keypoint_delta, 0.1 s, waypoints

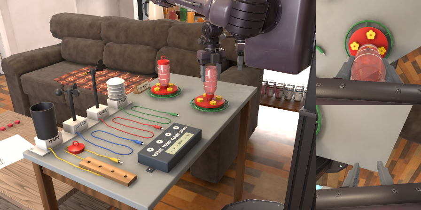R 379 456 1423, 0 100 0, 17 0 98, 38. L 209 443 1239, 0 100 0, 96 0 29, 56. Base. Camera 577, -2 41 91, 100 4 0

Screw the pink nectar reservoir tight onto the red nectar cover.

R500500500499500499499500499 L500510500491500497509500503 B501500500
